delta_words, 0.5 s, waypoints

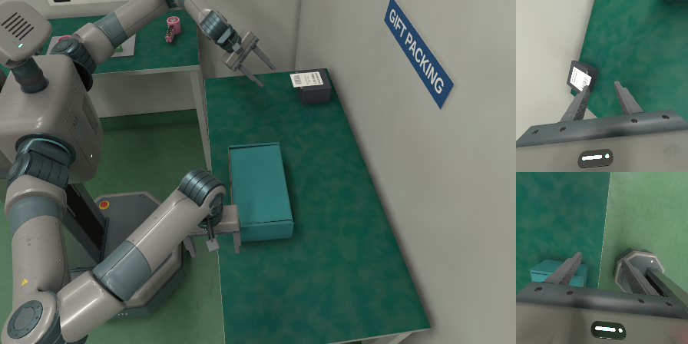R -105 836 395, 0 100 1, -100 0 -10, 96. L 28 822 1050, 62 78 8, -62 55 -56, 60. Base. Camera 977, 0 80 60, 100 0 0

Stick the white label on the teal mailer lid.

R left 5 down 4 near 30 tipnear 1 L right 86 down 36 away 66 tipaway 22 cw 20 tipright 10 B500500500
